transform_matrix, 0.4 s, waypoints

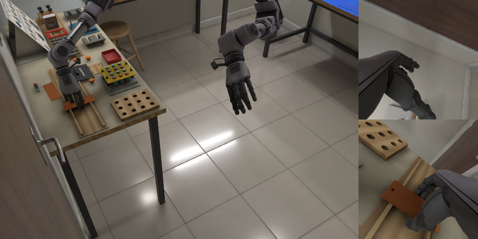R 382 -417 819, 0 0 -100, 65 76 1, 56, tips 16 11 125, 24 82 126, 5 82 125, -11 40 66, -27 38 59. L 481 332 1079, 34 53 -78, -92 2 -39, 96, tips 15 12 123, 26 -105 124, 5 -106 125, -16 -106 122, -40 -102 103. Base. Camera 1303 415 1778, -68 -25 -69, -33 94 -2
right matrix: -0.757 0.654 0.004 0.382 0.654 0.757 0.003 -0.417 -0.001 0.005 -1.000 0.819; gripper: 0.056; thumb: 0.016 0.011 0.125; index: 0.024 0.082 0.126; middle: 0.005 0.082 0.125; ring: -0.011 0.040 0.066; little: -0.027 0.038 0.059
left matrix: 0.188 -0.922 0.339 0.481 -0.849 0.021 0.528 0.332 -0.494 -0.386 -0.779 1.079; gripper: 0.096; thumb: 0.015 0.012 0.123; index: 0.026 -0.105 0.124; middle: 0.005 -0.106 0.125; ring: -0.016 -0.106 0.122; little: -0.040 -0.102 0.103
base: 0.000 0.000 0.000

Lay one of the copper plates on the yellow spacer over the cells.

right matrix: -0.757 0.653 0.009 0.380 0.653 0.757 0.010 -0.417 0.000 0.013 -1.000 0.821; gripper: 0.055; thumb: 0.014 0.012 0.125; index: 0.024 0.083 0.126; middle: 0.005 0.083 0.125; ring: -0.011 0.040 0.067
left matrix: 0.188 -0.922 0.338 0.480 -0.849 0.021 0.528 0.332 -0.494 -0.386 -0.779 1.080
